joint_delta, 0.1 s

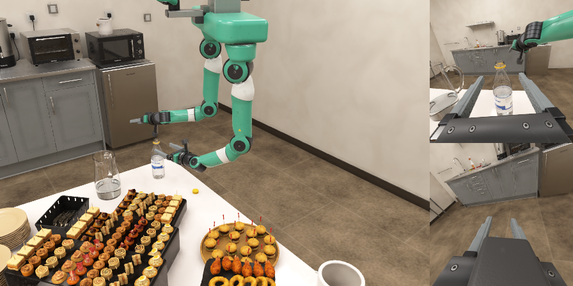R joints 19 -5 88 -64 -34 95, 368 -452 191, 59 -73 -34, -80 -47 -37, 42. L joints -32 -11 73 130 -38 43, 261 -99 187, 50 -87 -3, -87 -50 0, 80. Torso joints 394. Base. Camera 447 1466 994, -24 -86 -45, -96 27 1

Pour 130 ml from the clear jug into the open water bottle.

R500501495496501505500 L500503489507496491500 T474 B500500500
